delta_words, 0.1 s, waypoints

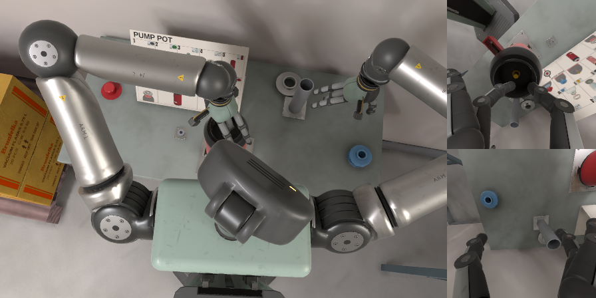R 379 911 420, 0 100 0, -98 0 19, 121, tips 0 -71 145, 23 102 129, 0 68 147, -23 102 129. L -5 868 359, 1 100 0, -58 0 82, 20, tips 0 20 145, 23 -100 131, 0 -18 146, -23 -103 129. Base. Camera 1225, 0 95 30, 100 0 0

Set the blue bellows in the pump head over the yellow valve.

R right 21 down 31 near 11 tipaway 0 close 18t500511500i500500500m500490500r500500500 L left 32 down 1 away 11 ccw 4 open 1t500500499i500498499m500500500r500500500 B499501500
